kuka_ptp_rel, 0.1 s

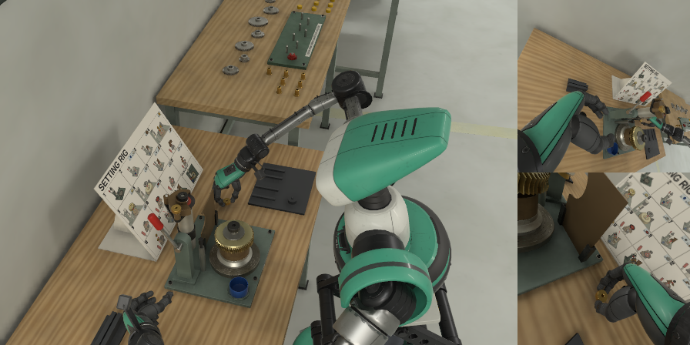R joints 45 99 -58 121 72 -29 19, 446 -367 25, 0 0 -100, 96 27 0, 18, tips 15 31 124, 24 64 125, 6 65 125, -10 41 60, -21 40 54. L joints 61 36 -11 82 94 -97 53, 562 187 271, -41 -86 -30, -84 22 50, 38, tips 15 -20 124, 23 -73 125, 6 -74 125, -10 -40 66, -21 -39 59. Torso joints 181. Base. Camera 337 923 1321, 0 -74 -67, -100 -1 1

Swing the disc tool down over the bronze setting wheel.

R: PTP_REL {A1 0.17, A2 0.39, A3 0.32, A4 0.30, A5 0.67, A6 -0.28, A7 -0.28}
R: GRIP(3.1)
R: SET_ring({ring_x 0.0, ring_y 0.5, ring_z -1.3})
L: GRIP(37.9)
